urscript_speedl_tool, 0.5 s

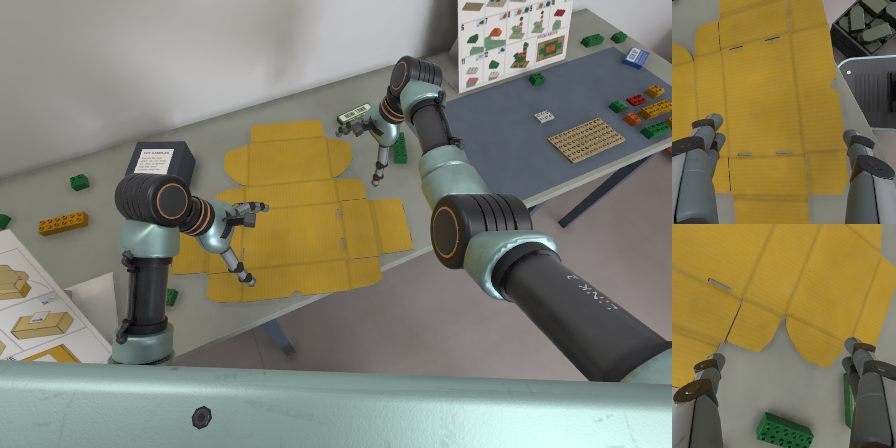R 56 604 538, -37 93 7, -51 -27 82, 126, tips 0 -75 146, 12 74 147, -12 74 147. L -162 586 295, 36 92 18, -5 21 -98, 126, tips 0 75 145, 12 -74 147, -12 -74 147. Base. Head 2 60. Camera 683, 0 87 50, 100 0 0

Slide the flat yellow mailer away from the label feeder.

speedl(in_tool([-0.002, 0.000, 0.008, 0.00, 0.00, 0.00]), a=5) # right
rq_move(0) # right
set_thumb([0.000, 0.000, 0.000]) # right
set_index([0.000, 0.000, 0.000]) # right
set_middle([0.000, 0.000, 0.000]) # right
speedl(in_tool([-0.122, -0.168, 0.020, 0.01, -0.16, 0.04]), a=5) # left
rq_move(0) # left
set_thumb([0.000, 0.000, 0.000]) # left
set_index([0.000, 0.000, 0.000]) # left
set_middle([0.000, 0.000, 0.000]) # left
set_base([0.000, 0.000, 0.000])
set_head([0.00, 0.00])
